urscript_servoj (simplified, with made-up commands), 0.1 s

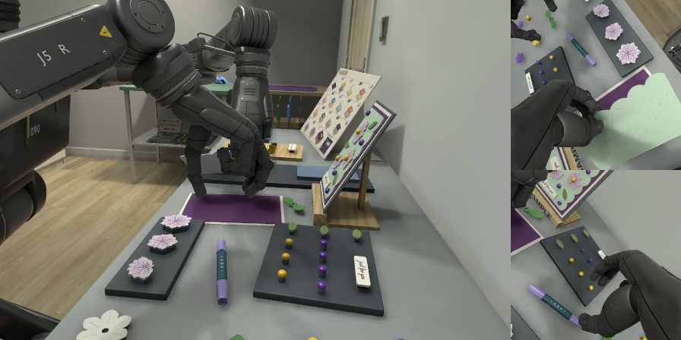R joints 87 72 -57 127 74 -82 44, 455 -279 143, -1 0 -100, 99 15 0, 50, tips 15 14 124, 24 79 125, 6 79 125, -10 40 66, -22 39 60. L joints 102 5 -75 74 94 -94 -26, 490 -51 132, 5 40 -92, 11 91 40, 0, tips 16 -50 122, 23 -64 124, 6 -61 125, -10 -43 56, -22 -42 51. Torso joints 182. Base. Camera 452 -743 325, 9 94 -32, 100 -8 3
right: servoj([1.5174, 1.2601, -1.0016, 2.2088, 1.2870, -1.4360, 0.7624])
right: rq_move(123)
right: set_thumb([0.015, 0.014, 0.124])
right: set_index([0.024, 0.079, 0.125])
right: set_middle([0.006, 0.079, 0.125])
right: set_ring([-0.010, 0.040, 0.066])
right: set_little([-0.022, 0.039, 0.060])
left: servoj([1.7800, 0.0878, -1.3050, 1.3000, 1.6459, -1.6342, -0.4558])
left: rq_move(255)
left: set_thumb([0.016, -0.050, 0.122])
left: set_index([0.023, -0.064, 0.124])
left: set_middle([0.006, -0.061, 0.125])
left: set_ring([-0.010, -0.043, 0.056])
left: set_little([-0.022, -0.042, 0.051])
set_torso([0.182])
set_base([0.000, 0.000, 0.0000])

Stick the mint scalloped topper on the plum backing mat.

right: rq_move(122)
right: set_thumb([0.015, 0.014, 0.125])
left: servoj([1.7710, 0.0768, -1.3132, 1.2803, 1.6398, -1.6323, -0.4557])
left: set_thumb([0.016, -0.051, 0.122])
left: set_index([0.023, -0.063, 0.124])
left: set_middle([0.006, -0.059, 0.123])
left: set_little([-0.021, -0.041, 0.052])
set_base([0.000, 0.000, -0.0002])
